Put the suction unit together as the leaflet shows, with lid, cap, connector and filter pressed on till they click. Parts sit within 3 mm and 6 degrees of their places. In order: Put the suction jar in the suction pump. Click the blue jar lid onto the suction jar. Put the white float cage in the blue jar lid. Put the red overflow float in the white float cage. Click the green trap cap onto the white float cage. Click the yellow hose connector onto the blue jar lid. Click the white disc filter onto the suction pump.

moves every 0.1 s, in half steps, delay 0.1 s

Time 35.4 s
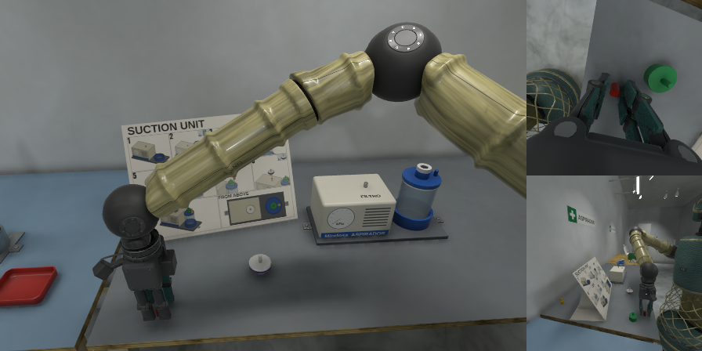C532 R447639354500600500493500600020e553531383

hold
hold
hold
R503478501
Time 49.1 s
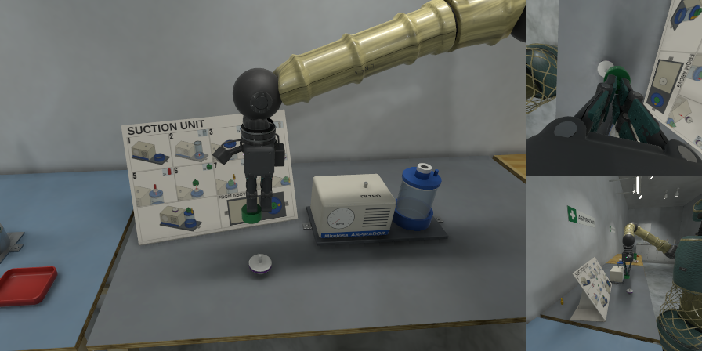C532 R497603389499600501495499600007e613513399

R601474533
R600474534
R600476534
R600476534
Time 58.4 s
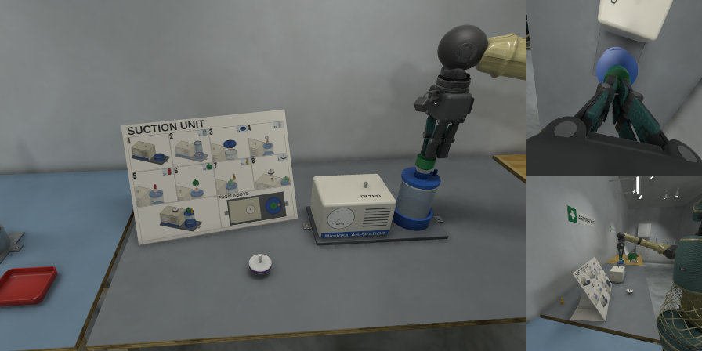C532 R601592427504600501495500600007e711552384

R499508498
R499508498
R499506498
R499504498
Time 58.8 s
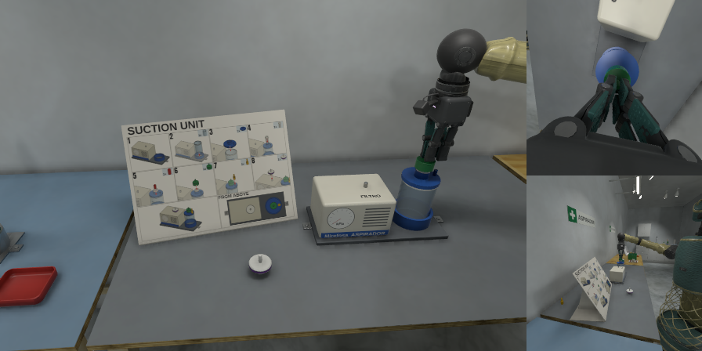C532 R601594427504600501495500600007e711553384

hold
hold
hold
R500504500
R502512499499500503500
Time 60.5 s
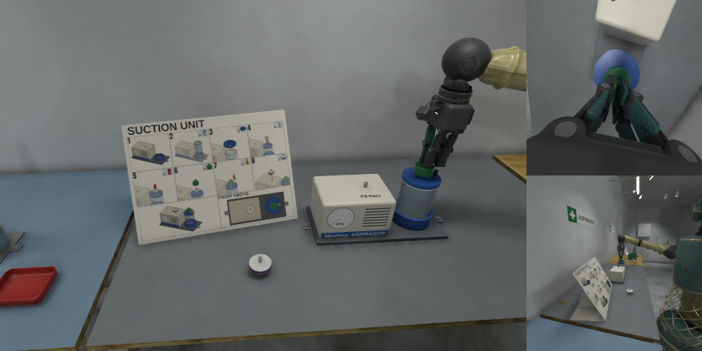C532 R602597427499600500495500600007e714558382

R499486498
R499488498
R499494498
hold
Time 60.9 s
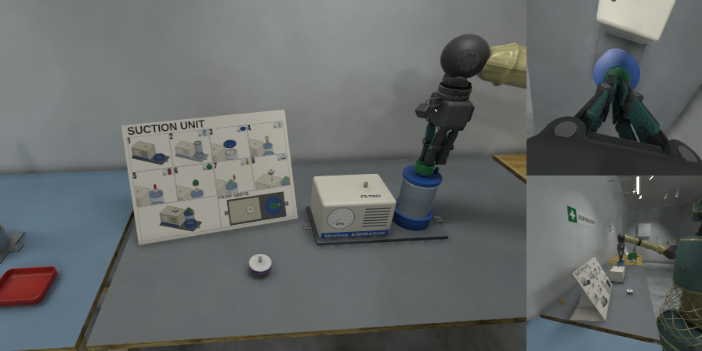C532 R602596427500600500495500600007e713556383

hold
R499504498
R500508496500500500517
R501506497
hold
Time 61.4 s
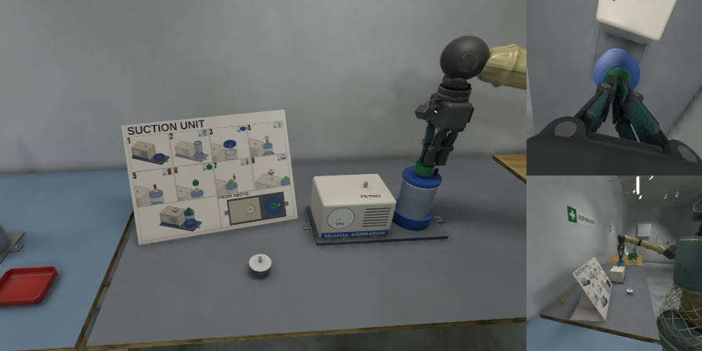C532 R602597427500600500495500600007e713557383

R499500498
R499498498
R499482498
R498462501
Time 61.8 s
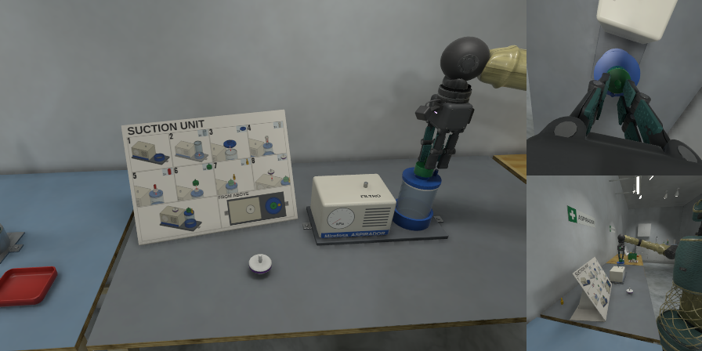C532 R602597426500600500495500600024e714557383

R490446506500494500500
R476440515500488500500
R455442533500478500500
R435448551502468499508
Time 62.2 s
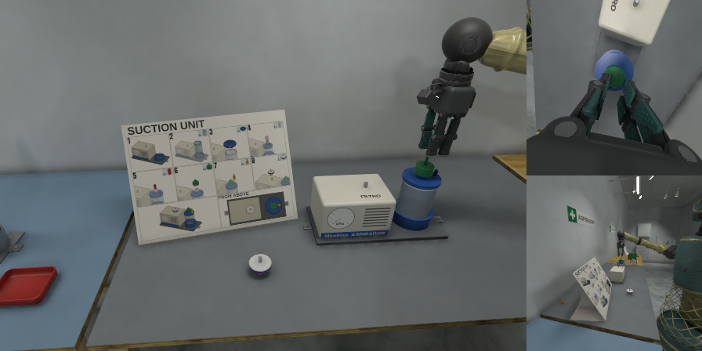C532 R600587428500600500491500600024e710551384

R422458559502458499500
R420466560500454500500
R419472563501450502500e412450537
R418474564501448502500
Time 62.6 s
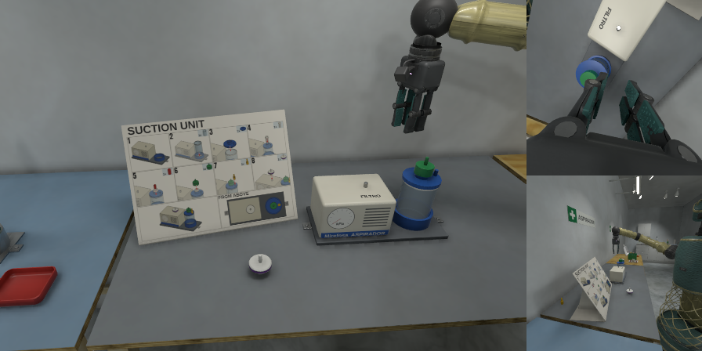C532 R585577440500600499463501593032e694533390

R417478567501446502500
R416480565503444501500
R418482564503446501500
R418484564503448501500
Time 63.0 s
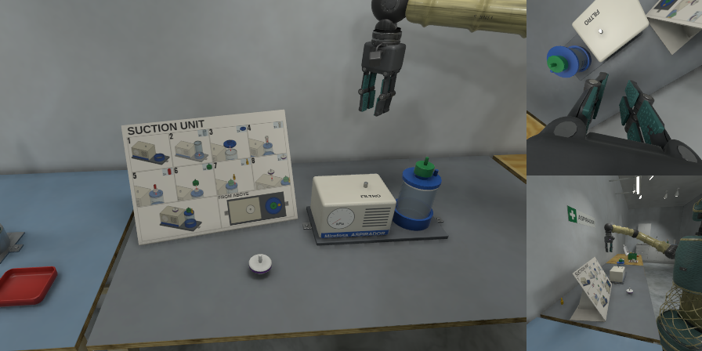C532 R567572454500600499430501571032e673525397

R417488567501452502500
R417490567501456502500
R418492564503462501500
R423494561503468501500
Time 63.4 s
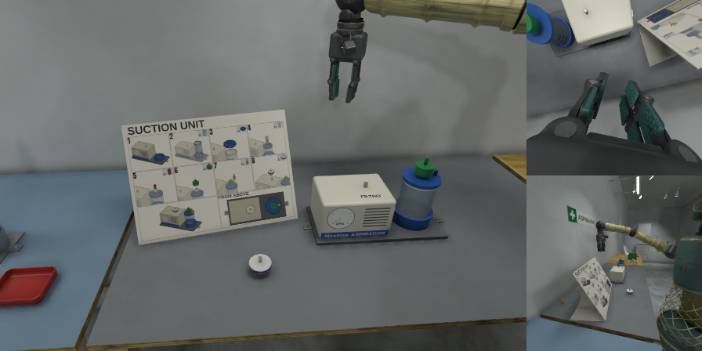C532 R549569468500600499409501542032e650522403

R437498550503480501500
R454500536
R479500518
hold
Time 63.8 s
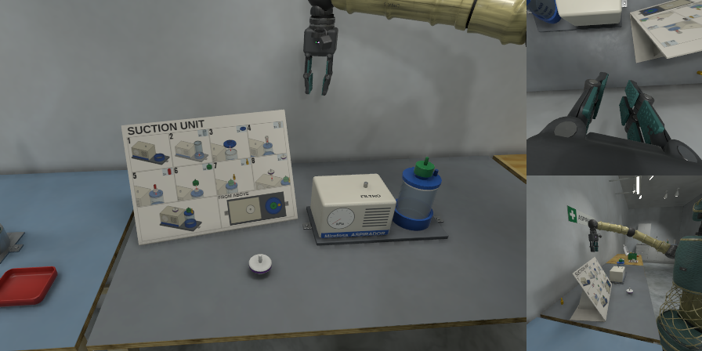C532 R535569478500600499404501527032e630524405

hold
hold
hold
R497492499e500494500
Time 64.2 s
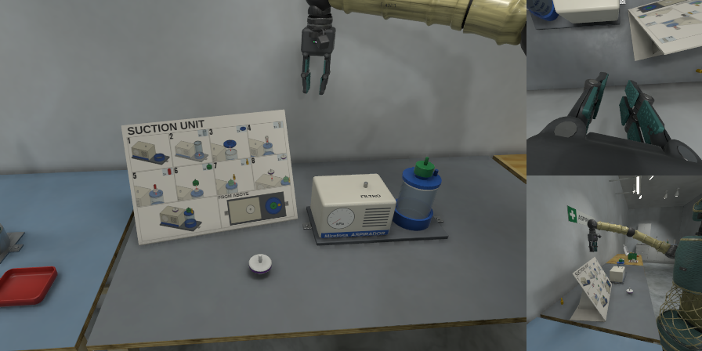C532 R534569479500600500404500527032e629524406

R499478498e500480500
R499462498e502464499
R499450498e500456500
R499442498e499450498
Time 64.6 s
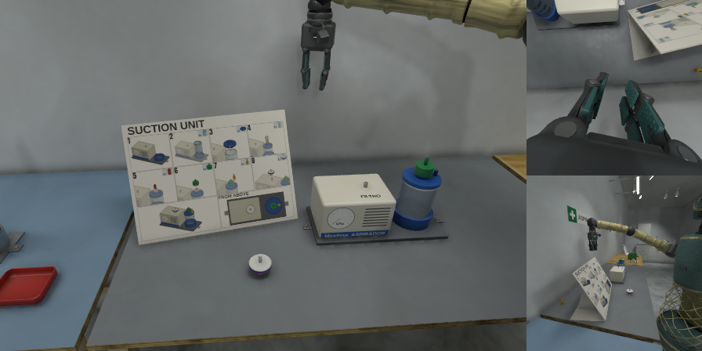C532 R534566479500600500404500527032e629520406

R499444498e499450498
R499452498e502454499
R499456498e502456499
R500456500e502456499
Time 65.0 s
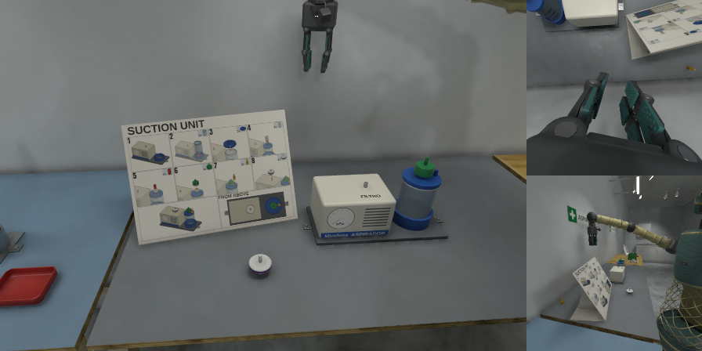C532 R534553479500600500404500527032e629509405

R500454500e502456499
R499454498e502456499
R499458498e502456499
R499466498e504460502
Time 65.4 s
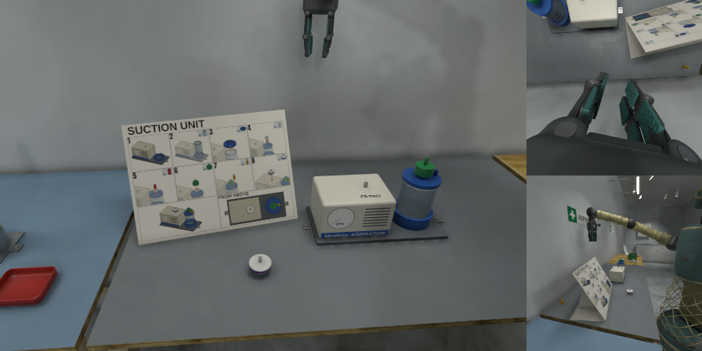C532 R534543479500600500404500527032e629500405

R499480498e503474501
hold
hold
hold
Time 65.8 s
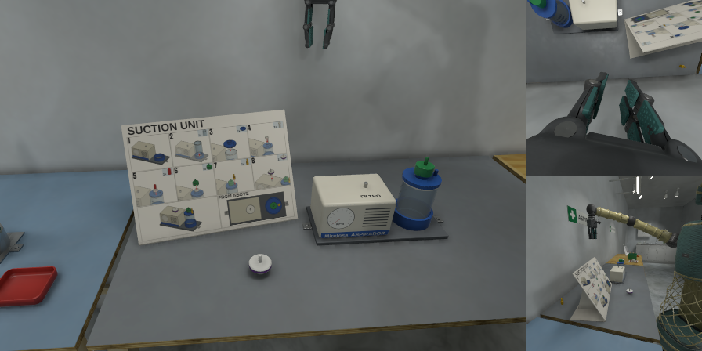C532 R534539479500600500404500527032e629494406

hold
hold
B501500503
B506500514
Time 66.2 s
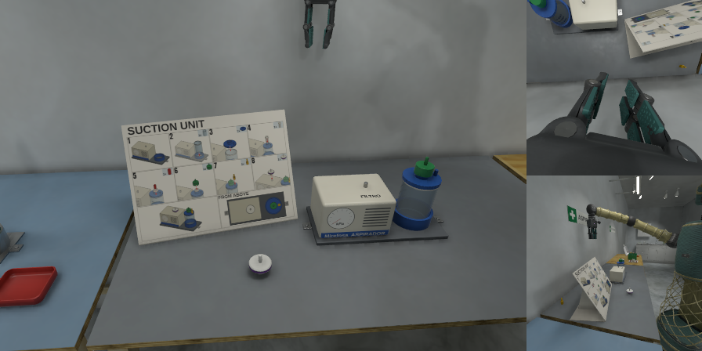C532 R534539479500600500404500527032e629494406

B512500529
R490502499 B518501544
R489504498 B523501556
R491500496 B526502564
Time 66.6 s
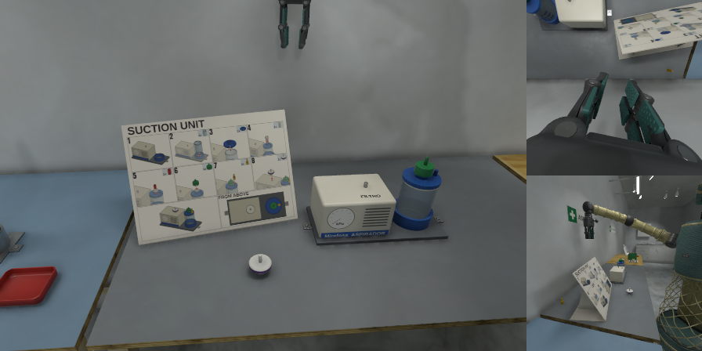C532 R512539477499600500402499520032e613494411

B528502570
R496498498500498500500 B529502571
R498498497 B529502569
B527502564
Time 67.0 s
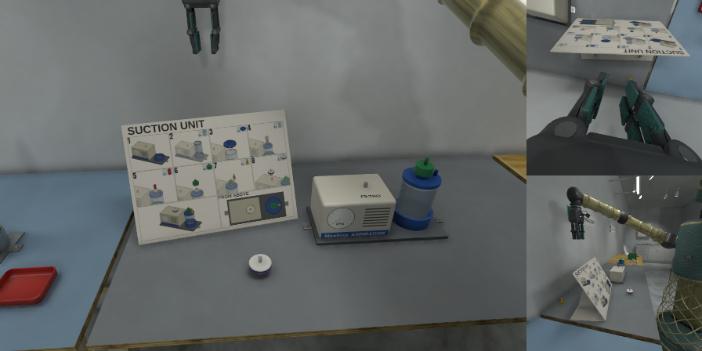C532 R456539463500600500400500499032e568494419

B523501556
R504496500 B518501544
B513501530
R507496500 B506500515
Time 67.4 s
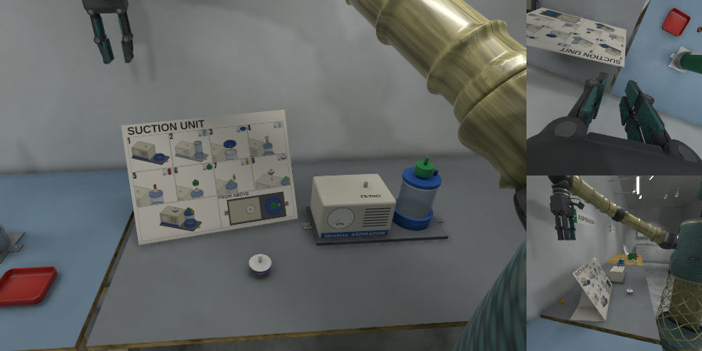C532 R413539443500600500402500482032e531494419

R508498502501502502500
hold
hold
hold
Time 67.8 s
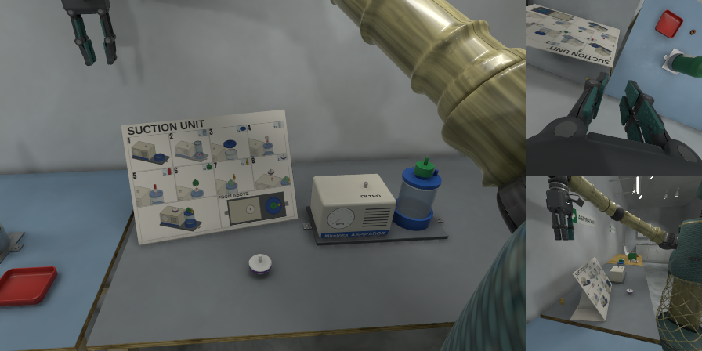C532 R409539440500600500402500480032e527494419

hold
R502496499
hold
hold
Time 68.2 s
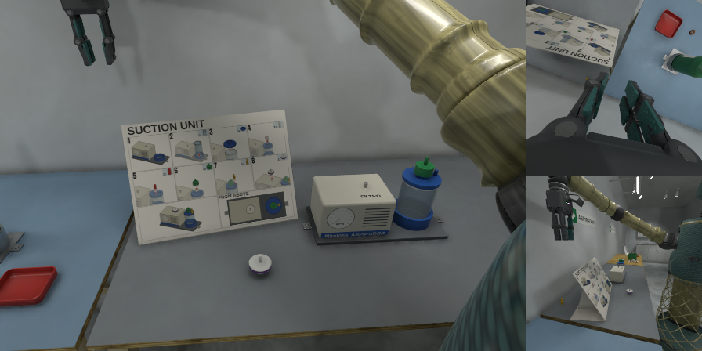C532 R408539440500600500402500480032e527494419

hold
R511510514500506500500
R525524532500514500500
R536548548499528498500
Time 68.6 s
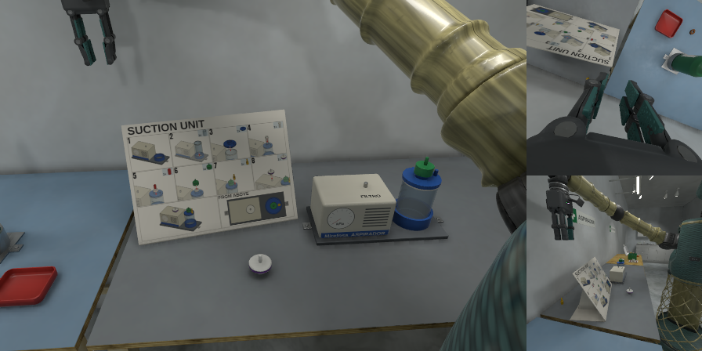C532 R409539441500600500402500482032e528494420

R538566556499538498500
R538580556500546500500
R538584552500554500500
R534586547500558500500
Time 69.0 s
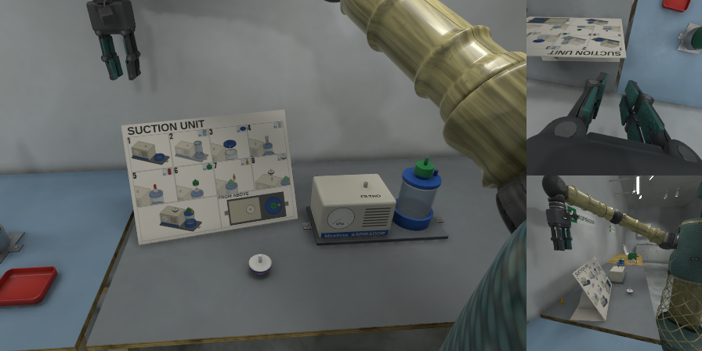C532 R416553453500600500400500508032e534500425

R531588545500562500500
R531592542502564499500
R530592540502566499500
R528592537500566500500
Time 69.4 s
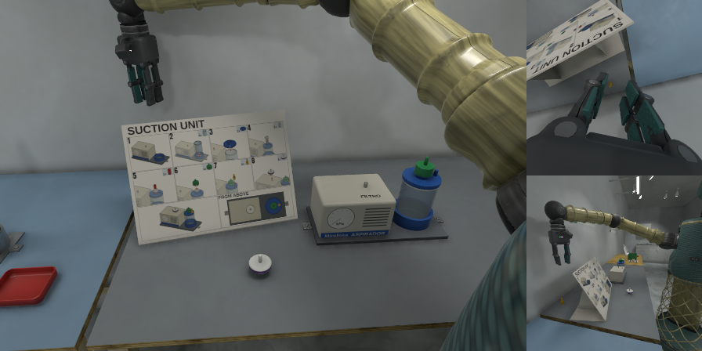C532 R423572463500600500414500551032e539506430

R526594538500566500500
R525594536501562502500
R524594534503560501500
R525596532502556499500
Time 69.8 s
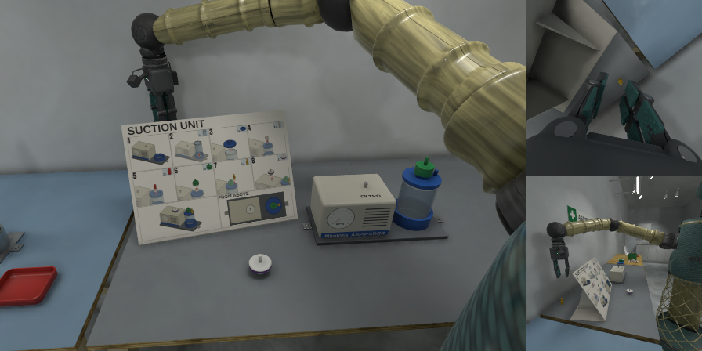C532 R429593472500600500448500585032e541514433

R525596532500550500500
R522596531501544502500
R521592529501536502500
R516574521500520500500
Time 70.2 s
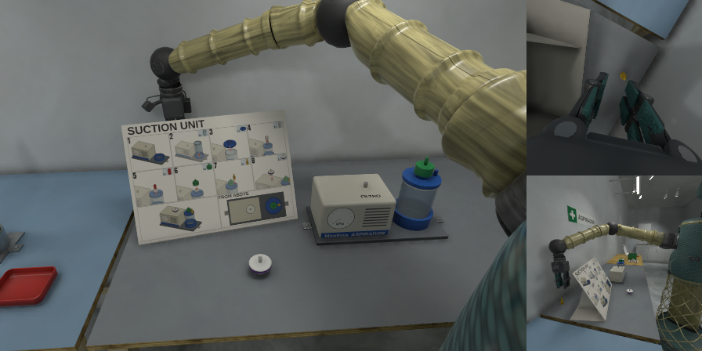C532 R434614479500600500484500599032e541522435

R511550514
R505522504
hold
R499496498
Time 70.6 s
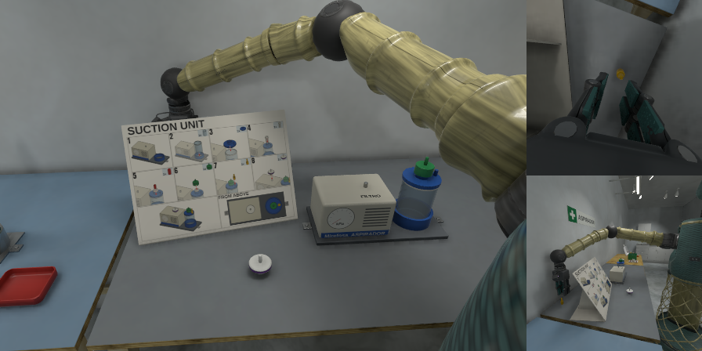C532 R437626483500600499493501600032e540528435

hold
hold
hold
R500508504500500500484
R500520512
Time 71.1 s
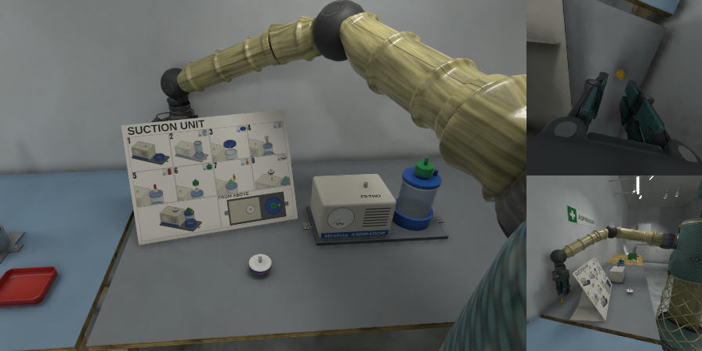C532 R436626483500600499493500600032e540528435

R499534510
R499540503
R500536500
R499528498
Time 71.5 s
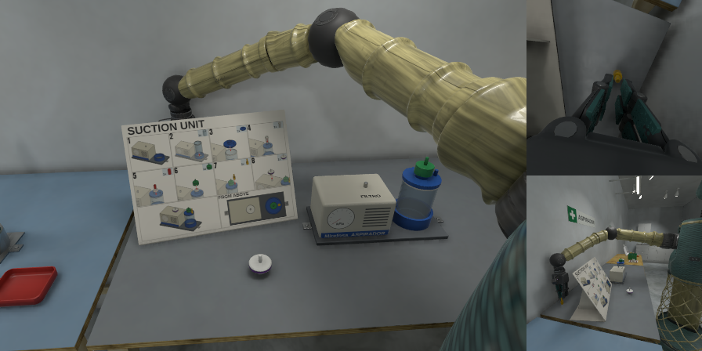C532 R436633485500600499493501600016e538532435

R501516497
hold
hold
R502498499502500499484
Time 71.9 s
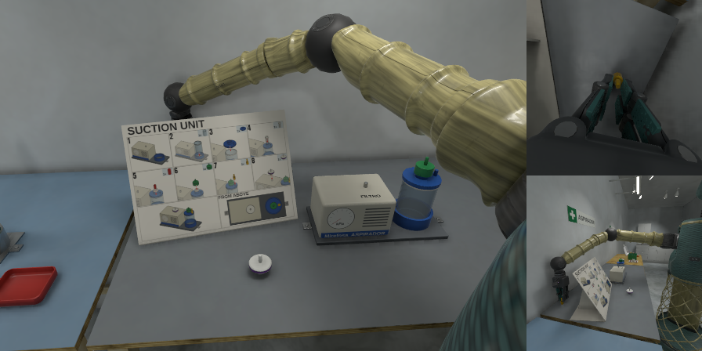C532 R436637485500600499493501600016e537534435

hold
R499498498
hold
hold
